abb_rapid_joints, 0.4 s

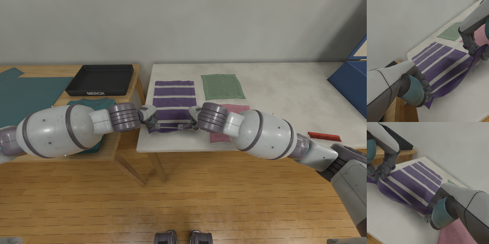R joints 65 42 -65 131 21 -89 67, 563 -54 65, 0 1 -100, 99 11 0, 0, tips 19 52 151, 26 68 154, 6 67 153. L joints 75 58 -76 133 27 -76 73, 567 150 67, 1 -1 -100, -100 9 -2, 0, tips 19 -51 152, 28 -69 155, 5 -66 154. Torso joints 473. Base. Head 0 54. Camera 192 0 624, 58 0 -81, 0 -100 0
T_ROB_R: MoveAbsJ [64.8,41.6,-64.9,130.9,21.4,-89.5,66.9], vmax, fine, tool0;
T_ROB_R: g_MoveTo 0.0;
T_ROB_R: Set_thumb [19.3,51.9,151.3];
T_ROB_R: Set_index [25.8,68.3,153.7];
T_ROB_R: Set_middle [6.4,67.1,153.4];
T_ROB_L: MoveAbsJ [75.3,57.6,-76.0,133.1,26.7,-76.0,72.6], vmax, fine, tool0;
T_ROB_L: g_MoveTo 0.0;
T_ROB_L: Set_thumb [19.4,-51.3,152.1];
T_ROB_L: Set_index [27.6,-69.5,154.9];
T_ROB_L: Set_middle [5.2,-66.4,153.9];
Set_torso [472.8];
Set_base [0.0,0.0,0.0];
Set_head [0.0,54.4];

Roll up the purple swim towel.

T_ROB_R: MoveAbsJ [69.9,37.9,-61.0,120.0,43.2,-93.6,61.2], vmax, fine, tool0;
T_ROB_R: Set_thumb [26.1,82.8,136.6];
T_ROB_R: Set_index [28.7,46.6,144.1];
T_ROB_R: Set_middle [6.3,57.4,148.9];
T_ROB_L: MoveAbsJ [81.2,53.1,-74.1,122.1,50.9,-79.7,62.7], vmax, fine, tool0;
T_ROB_L: Set_thumb [26.1,-84.8,136.1];
T_ROB_L: Set_index [28.8,-44.1,143.4];
T_ROB_L: Set_middle [6.5,-55.6,148.4];
Set_head [0.0,54.6];
